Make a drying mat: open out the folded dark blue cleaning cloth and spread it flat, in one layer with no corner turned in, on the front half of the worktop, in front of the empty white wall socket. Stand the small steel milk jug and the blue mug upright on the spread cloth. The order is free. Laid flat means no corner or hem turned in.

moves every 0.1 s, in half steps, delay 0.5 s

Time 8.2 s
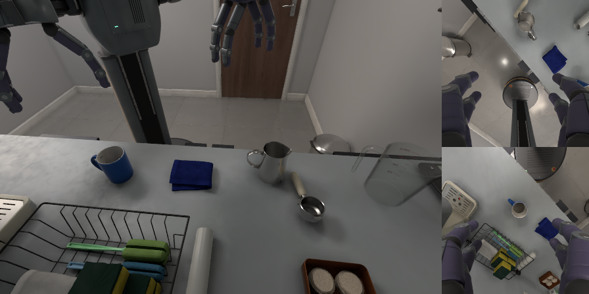C543 R414548350500600498581501559137t522421676i522578677m478578677r478422676e315509375 L513546393502600499426501433138t522579676i522421676m478421676r478579676e525494498

R593542508491528496500t500508500i500489500m500489500r500511500 L516560424491466485500t500492500i500504500m500504500r500496500
R593544508491528498500t500509500i500488500m500488500r500512500 L518562427491468483500t500499500i500502500m500502500r500498500
R593544508491528498500t500509500i500488500m500488500r500512500 L519564441491468483500t500495501i500516500m500516500r500484500
R591546508491526496500t500509500i500488500m500488500r500512500 L520566457491470485500t500498500i500501500m500501500r500499500
R567534507493520495500t500509500i500488500m500488500r500512500e563522500 L516550477492480489500t500495500i500505500m500505500r500495500
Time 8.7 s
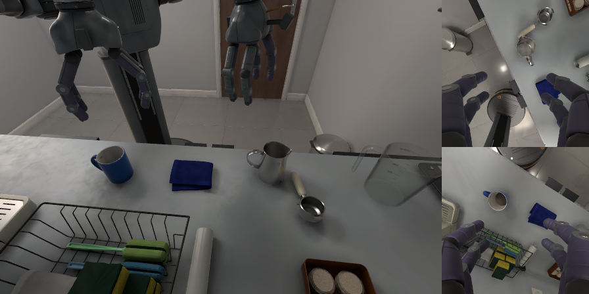C543 R439560352500600492593502537111t522431676i522562676m478562676r478438676e334507368 L519561373515599496449504414112t522568676i522437676m478437676r478563676e518498481

R531520504495512497500t500509500i500488500m500488500r500512500e528534499 L509526492495490495500t500498499i500493500m500493500r500506500
R508512500t500512500i500495500m500495500r500505500e510534498 L504508497497496496500
R507510505498500498500t500512500i500494500m500494500r500505500e512554498 L500504498498498498500
R512510508498500498500t500512500r500503500e519588502 L500508500500498498500e500500502
R511512502498506498500t500503499i500492498m500492498r500508498e518606509 L504508499500496498500e498500498
